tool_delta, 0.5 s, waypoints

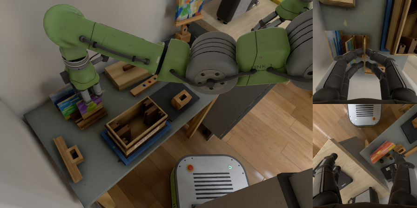R 455 407 566, 0 100 0, -100 0 -4, 126, tips 18 -74 147, 18 74 147, -18 74 147, -18 -74 147. L -157 515 349, 0 100 0, 67 0 -74, 0, tips 18 6 146, 18 -8 147, -18 -7 147, -18 7 146. Base. Camera 649, 9 83 54, 99 -11 0

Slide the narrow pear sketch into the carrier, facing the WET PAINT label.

R500500500500500500500 L513522418500500500500t500481490i500527485m500527485r500476486 B500500500
